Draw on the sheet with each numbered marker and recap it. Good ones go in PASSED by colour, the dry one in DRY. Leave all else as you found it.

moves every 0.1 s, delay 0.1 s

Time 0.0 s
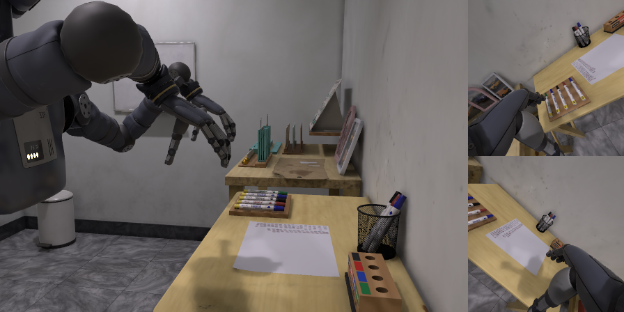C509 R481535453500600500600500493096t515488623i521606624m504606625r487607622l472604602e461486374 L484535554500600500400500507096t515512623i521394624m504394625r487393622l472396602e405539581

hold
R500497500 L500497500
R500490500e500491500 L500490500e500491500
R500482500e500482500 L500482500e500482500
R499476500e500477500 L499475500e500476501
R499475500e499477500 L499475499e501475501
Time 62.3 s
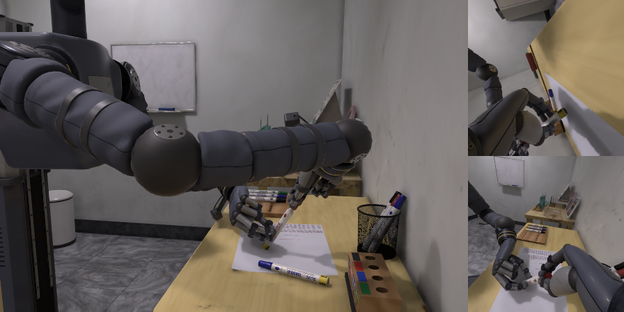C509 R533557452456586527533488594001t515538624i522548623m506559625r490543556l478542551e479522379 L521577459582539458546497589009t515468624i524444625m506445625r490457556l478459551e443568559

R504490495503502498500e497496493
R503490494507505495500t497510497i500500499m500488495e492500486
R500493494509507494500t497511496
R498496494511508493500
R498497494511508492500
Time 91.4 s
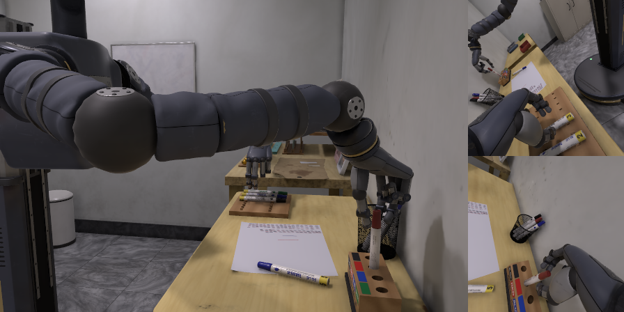C509 R561553412506600499583496556028t515525624i524569625m506569625r490540563l479540556e469511360 L516570547500600500518500598028t515474624i524431625m506431625r490460566l478461560e451532597

R499490501i500499500r500500502
R496484502500499500500r500500502l500500501
R492481504500497500500r500500502l500500501
R482483510500494501500
R471491516500491502500
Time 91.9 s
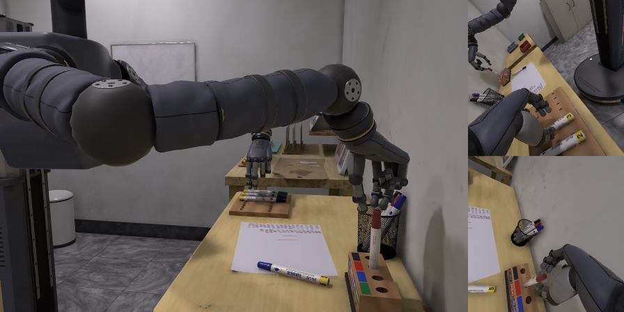C509 R558546413506600499581496558028t515525624i524568625m506568625r490540566l478540559e468508359 L516570547500600500518500598028t515474624i524431625m506431625r490460566l478461560e451532597

R463502521500489502500l501499501
R460512522500488502500e486504489
R461522522500488502500e487507491
R463530521500488502500e488510493
R464534520500488502500e490511495
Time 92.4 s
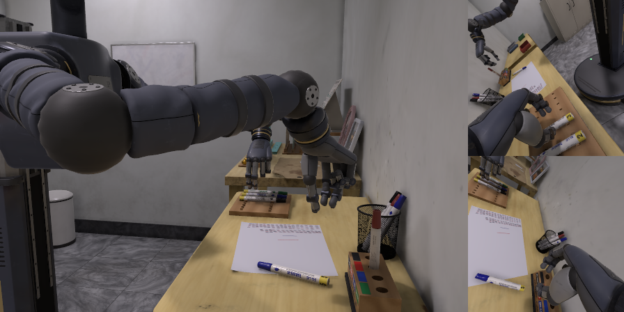C509 R539551424503600500568498574028t515525624i524568625m506568625r490540566l479539560e462510355 L516570547500600500518500598028t515474624i524431625m506431625r490460566l478461560e451532597

R466534519500489502500e491513497
R471533516500491502500e493514499
R477531512500493501500e494513500
R486527508500496501500e497510501
R494522504500498500500
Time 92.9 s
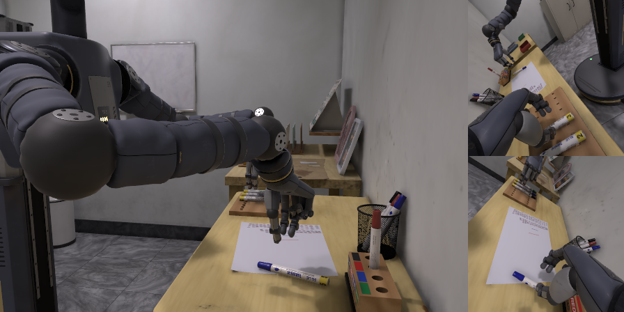C509 R524567432500600500555500584028t515525624i524568625m506568625r490540566l479539560e458516353 L516570547500600500518500598028t515474624i524431625m506431625r490460566l478461560e451532597

R498516501
R500510500 L500500500
hold
hold
hold
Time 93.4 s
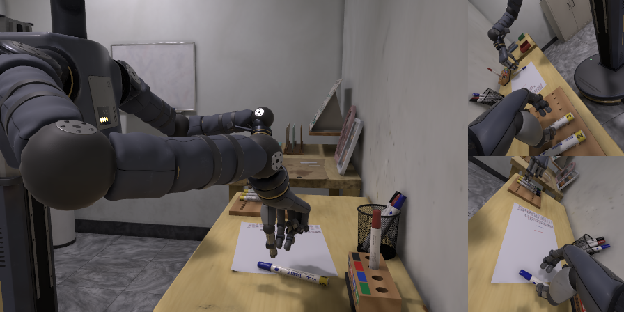C509 R522575433500600500553500585028t515525624i524568625m506568625r490540566l479539560e457519354 L516570547500600500518500598028t515474624i524431625m506431625r490460566l478461560e451532597

R499503500
R499508499
R498512499
R498513500
R498513501
R499511500
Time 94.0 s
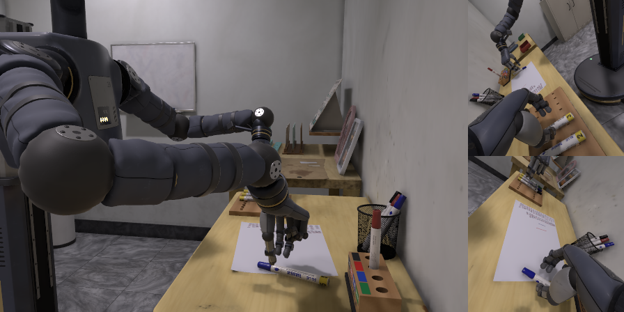C509 R522579433500600500554500584028t515525624i524568625m506568625r490540566l479539560e457521354 L516570547500600500518500598028t515474624i524431625m506431625r490460566l478461560e451532597

R500509500
R500508500
R500507500
R500505500
hold
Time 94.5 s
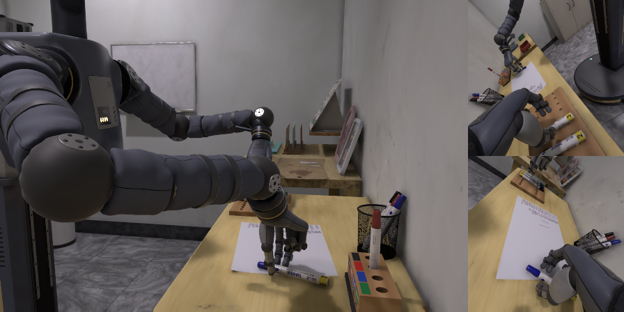C509 R522584433500600500553500585028t515525624i524568625m506568625r490540566l479539560e456523355 L516570547500600500518500598028t515474624i524431625m506431625r490460566l478461560e451532597

hold
R500500500t500503500i500497500m500496500
Ri500496500m500495500
Rm500495500
Rt500503500i500496500m500495500
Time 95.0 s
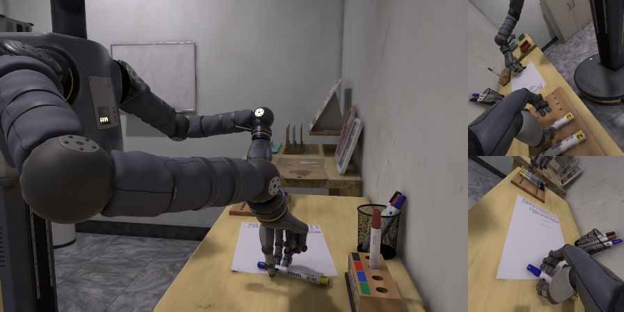C509 R522585433500600500553500585022t515527624i524565625m506564625r490540566l479539560e456523355 L516570547500600500518500598028t515474624i524431625m506431625r490460566l478461560e451532597

Rt500503501i500496501m500495500
Rm500495500
Rt500504500i499495500m500495500
Rt499500500i499493500m500500499
Ri500493500m500501500
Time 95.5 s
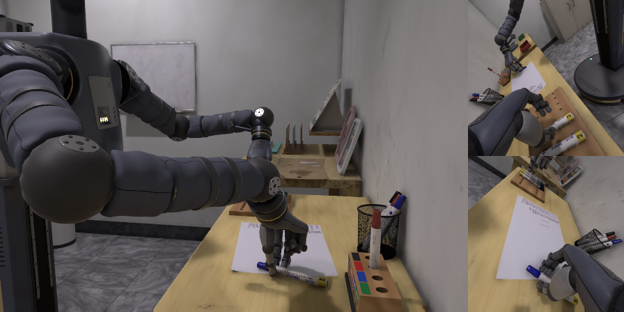C509 R522585433500600500553500585013t515530625i524559626m506558626r490540566l479539560e456523355 L516570547500600500518500598028t515474624i524431625m506431625r490460566l478461560e451532597

Rt500505499i500497499m500497499
Rt501514497i499495497m500493498r500500498l500500498
Rt502521494i498493496m499490496r500500497
Rt502522493i498491496m499489495r500500497l501500497
Rr500500497
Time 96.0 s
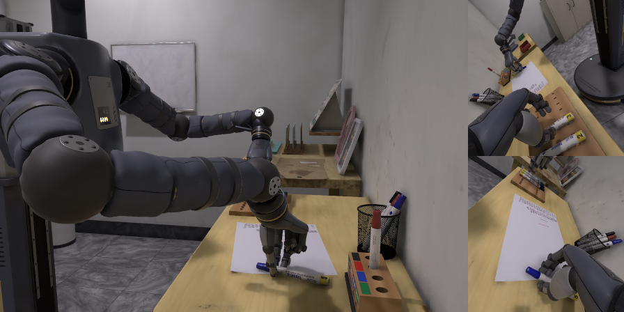C509 R522585433500600500553500585011t514531625i524556625m506557625r490540564l479539558e456523355 L516570547500600500518500598028t515474624i524431625m506431625r490460566l478461560e451532597

R500500500501500501500r500500497l501501497
Rr500500497
R499500500500500500500
Rr500501497l500500498
R500500500
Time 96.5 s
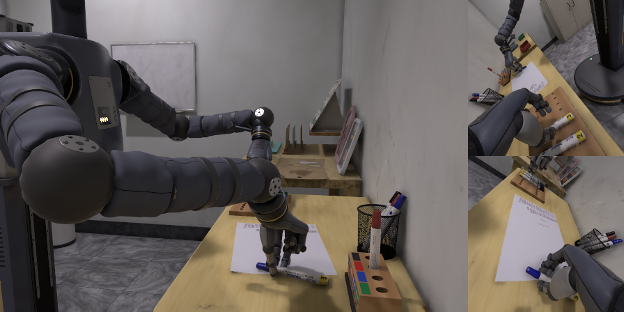C509 R522585433500600500553500585010t514531625i524556625m506557625r490540560l479540554e456523355 L516570547500600500518500598028t515474624i524431625m506431625r490460566l478461560e451532597

hold
R500499500r500501498l500501498
R500496500
R500493500
R500488500r499501499l500501499
R500484500
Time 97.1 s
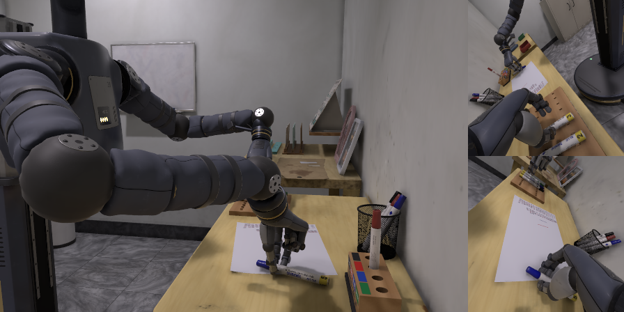C509 R522583433500600500553500585010t514531625i524556625m506557625r490541557l479541551e456523354 L516570547500600500518500598028t515474624i524431625m506431625r490460566l478461560e451532597

R500485500
R500490500
R500495500
R500498500
hold
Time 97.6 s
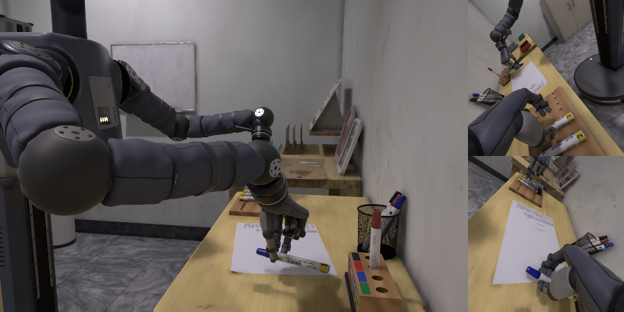C509 R522577433500600500553500585010t514531625i524556625m506557625r490542556l478542551e457521354 L516570547500600500518500598028t515474624i524431625m506431625r490460566l478461560e451532597

hold
R500498499503501500500t502519494i498492497m499490496r500501500
R501495497506503500500t502518494i498493497m500491496
R501491495509505501500t502517495
R502488494513507501500t502516495i499493498
R502487493515508501500m499492496
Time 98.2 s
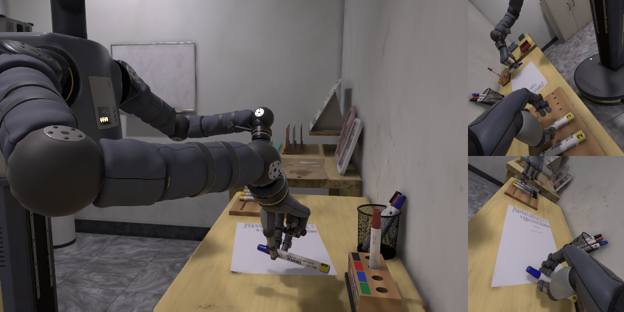C509 R522575432500600508557494582011t515531625i523557625m507557626r490543556l478542551e454521352 L516570547500600500518500598028t515474624i524431625m506431625r490460566l478461560e451532597

R502486492516508501500
R502486492517508501500t501515495
R503486493517509501500
R503486493517509501500m499492497
R502486493517508501500i499494498
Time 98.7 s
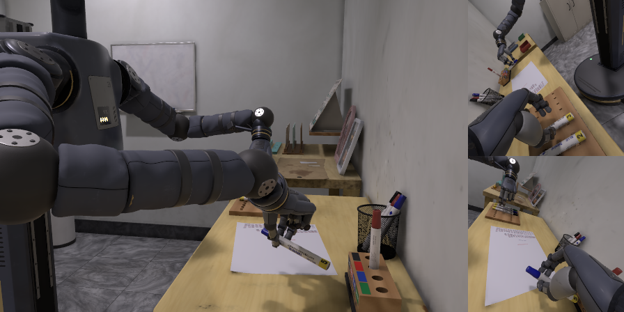C509 R523568429501593536569473567011t515531625i524556626m507557625r490543556l478542551e445521347 L516570547500600500518500598028t515474624i524431625m506431625r490460566l478461560e451532597

R502487492516508501500t501515496e485502495
R503487492516509501500
R504488490516510501500
R504490489516510501500
R504490489516510502500
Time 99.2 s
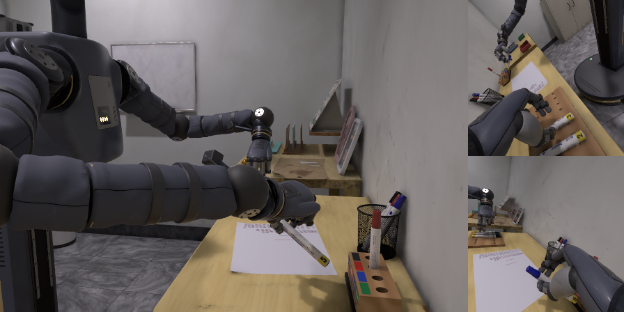C509 R525560426508578562579457545011t515531625i524557626m506557626r490543556l478542551e436523344 L516570547500600500518500598028t515474624i524431625m506431625r490460566l478461560e451532597

R505491488515510502500
R505491488515511502500
R505491489515511501500
R505491489515510501500
R505491489515510501500e484525510
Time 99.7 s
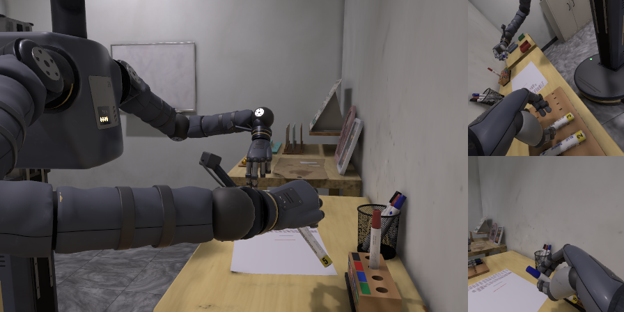C509 R528554420519559579586451515011t515531625i524557626m506557626r490543556l478542551e428530345 L516570547500600500518500598028t515474624i524431625m506431625r490460566l478461560e451532597

R506492488515511502500e484527513
R508494489515512502500e486527515
R510495489515512501500e489526516
R510496489514512501500e491525517
R511496489514512502500e493523518
